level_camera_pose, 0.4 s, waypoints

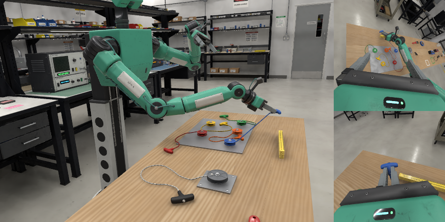R 483 351 1145, 85 52 6, 7 -1 -100, 9. L 236 61 1467, 37 58 -73, -68 -37 -64, 110. Camera 477, -1 28 96, 100 5 0
R621588536585552506507499400009 L559515617537558427432463436110

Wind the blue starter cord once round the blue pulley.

R602585555581554522526500404000 L559515617537558427432464436110
